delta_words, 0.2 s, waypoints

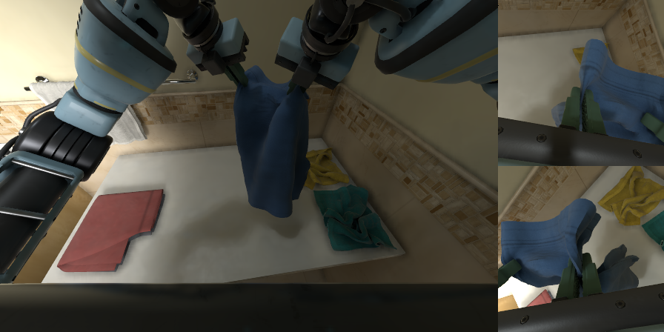R 101 146 369, -4 81 59, 90 28 -33, 6. L -19 147 433, 44 78 45, 88 -28 -39, 6. Base. Head 0 46. Camera 1415, 0 72 70, 100 0 0

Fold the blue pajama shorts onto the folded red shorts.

R right 2 down 3 near 20 tipnear 2 cw 11 tipleft 1 close 2 L right 21 down 2 away 2 cw 12 open 2 B500500500 E500500
